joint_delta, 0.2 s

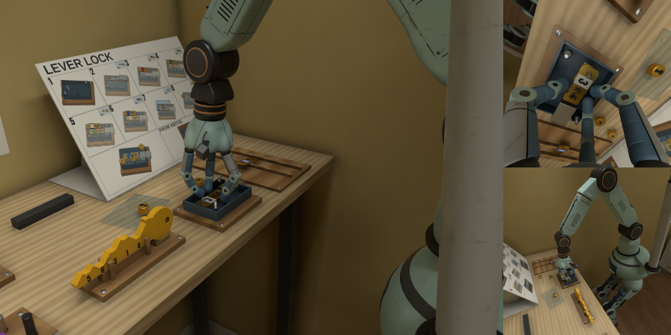R joints -12 25 114 3 31 -5, 432 108 39, 4 6 -100, 97 24 5, 28, tips 0 -40 146, 12 7 146, -10 7 146. Torso joints 278. Base. Camera -184 575 442, 66 -63 -42, -69 -72 0

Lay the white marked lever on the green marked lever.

R505484496500520495505t500500500i500501500m490499500 B500500500
